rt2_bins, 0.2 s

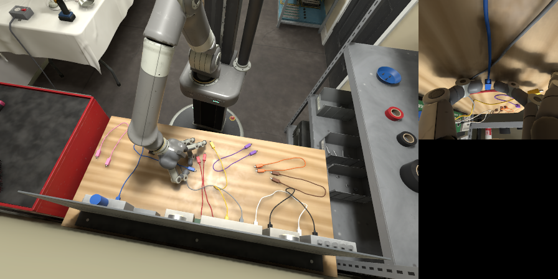R 506 81 859, -3 50 -87, -100 1 5, 20, tips 0 -23 158, 30 126 156, 0 21 160, -30 119 162. Base. Camera 760 216 1666, -45 -11 -89, -30 95 3

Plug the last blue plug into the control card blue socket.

0 128 128 126 128 128 128 221 128 128 128 128 128 128 128 128 128 128 128 128 128 128 128
